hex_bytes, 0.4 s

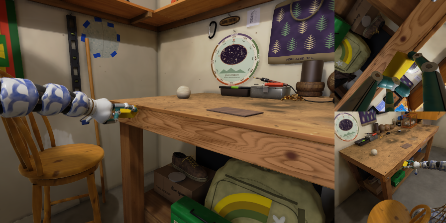R -177 143 727, 54 33 77, 9 -94 34, 75, tips 0 28 101, 49 25 151, -48 25 152. Camera 1057, 0 17 99, 100 0 0

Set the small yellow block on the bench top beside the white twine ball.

7C39A475F80080080092A800800800800800800800800800
